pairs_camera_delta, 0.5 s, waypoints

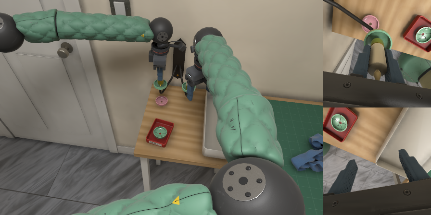R 137 -54 852, 0 66 75, 86 -38 34, 74. L -5 -136 994, -1 66 75, -8 75 -66, 24. Camera 852, 0 -66 -75

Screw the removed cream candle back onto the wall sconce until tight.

R: position x=+0 y=+0 z=+0 rotation rx=+0.3 ry=-0.1 rz=+0.2 | L: position x=+0 y=+5 z=+6 rotation rx=+0.2 ry=+0.1 rz=+0.0 grip=-7
